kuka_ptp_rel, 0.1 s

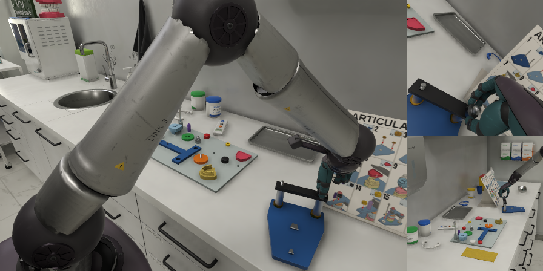R joints 35 41 1 87 47 34 -81, 588 -248 108, -1 0 -100, 98 19 -1, 19, tips 15 29 124, 24 62 125, 6 64 125, -10 40 59, -21 40 54. Torso joints 681. Base. Camera -3 -321 549, 68 56 -48, 63 -78 -1

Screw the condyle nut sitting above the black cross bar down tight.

PTP_REL {A1 -5.54, A2 -0.18, A3 -5.40, A4 1.08, A5 -0.91, A6 -2.70, A7 9.00}
GRIP(3.9)
SET_thumb({thumb_x -0.1, thumb_y 1.1, thumb_z -0.4})
SET_middle({middle_x 0.1, middle_y -0.9, middle_z -0.4})
SET_little({little_x -0.3, little_y 0.9, little_z -1.2})
